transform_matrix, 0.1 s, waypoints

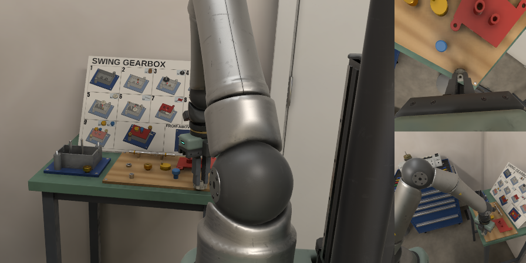R 117 -482 21, 0 0 -100, -83 -55 0, 13. Base. Camera 103 604 502, 2 -95 -31, -100 -4 4
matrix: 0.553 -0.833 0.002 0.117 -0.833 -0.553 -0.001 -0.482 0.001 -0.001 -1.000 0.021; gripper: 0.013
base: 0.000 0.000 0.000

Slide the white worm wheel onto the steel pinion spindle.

matrix: 0.552 -0.834 0.001 0.138 -0.834 -0.552 -0.001 -0.491 0.001 -0.001 -1.000 0.041; gripper: 0.000
